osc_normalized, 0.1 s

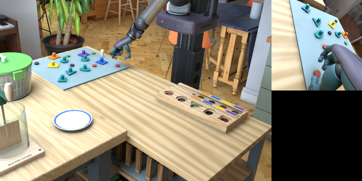R 419 -93 66, 1 1 -100, 77 -64 0, 24, tips 16 20 106, 16 74 108, 6 43 74, -10 40 66, -21 39 60. Base. Camera 1576 1157 751, -64 -62 -46, -71 70 4

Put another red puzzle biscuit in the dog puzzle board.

[-0.012, -0.037, -0.059, 0.001, 0.000, -0.020, 0.50, 0.000, 0.000, 0.000, 0.000, 0.000, 0.000, 0.000, 0.000, 0.000, 0.000, 0.000, 0.000, 0.000, 0.000, 0.000, 0.000, 0.000, 0.000]
